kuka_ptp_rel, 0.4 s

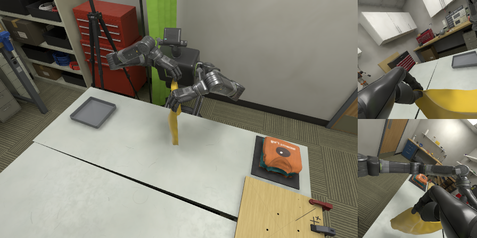R joints 129 14 -61 85 119 -77 -4, 413 96 347, -6 16 -99, 1 99 16, 0, tips 10 60 116, 20 40 122, 4 72 125, -13 72 122, -28 74 109. L joints 123 43 -64 70 115 -73 -16, 632 177 346, 14 -39 -91, -57 72 -40, 0, tips 15 -40 125, 22 -50 126, 7 -49 126, -13 -47 121, -28 -49 109. Torso joints 105. Base. Camera 1309 436 1026, -65 -22 -73, -34 94 2

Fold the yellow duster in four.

R: PTP_REL {A1 0.59, A2 1.75, A3 -1.60, A4 2.91, A5 0.96, A6 1.49, A7 0.58}
L: PTP_REL {A1 -0.31, A2 0.00, A3 -0.17, A4 -0.38, A5 -0.24, A6 -0.31, A7 -0.72}
SET_torso({t1 -1.9})
